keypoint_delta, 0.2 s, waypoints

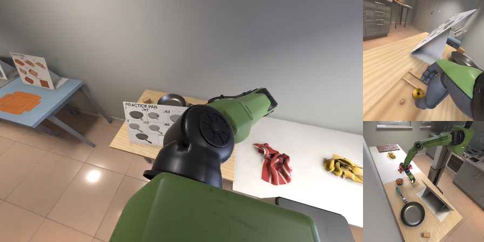R 239 747 406, -3 99 -16, -99 -1 13, 46, tips 15 16 124, 24 77 125, 6 78 125, -10 40 66. Base. Head -74 56. Camera 804, 0 83 56, 100 0 0

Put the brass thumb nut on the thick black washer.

R510517483497506534487498526t500501500i500500500m500500500r500500500 B500500500
